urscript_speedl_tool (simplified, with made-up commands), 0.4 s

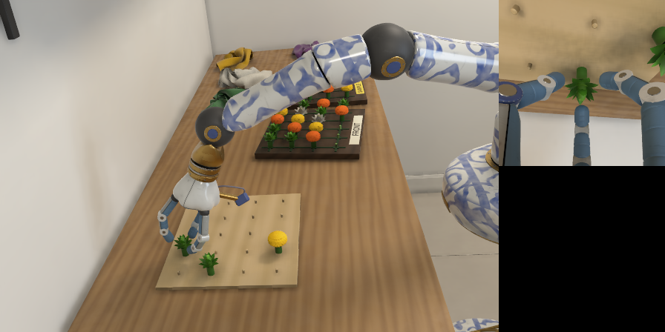R -201 614 915, -38 93 -2, -40 -19 -90, 43, tips 0 -29 147, 26 15 146, -25 15 147. Base. Camera 663, -5 45 89, 99 11 0

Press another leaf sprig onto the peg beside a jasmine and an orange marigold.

speedl(in_tool([0.001, -0.001, 0.001, 0.00, 0.00, 0.00]), a=5)
rq_move(200)
set_thumb([0.000, 0.016, 0.000])
set_index([-0.009, -0.008, 0.000])
set_middle([0.015, -0.009, 0.001])
set_base([0.000, 0.000, 0.000])
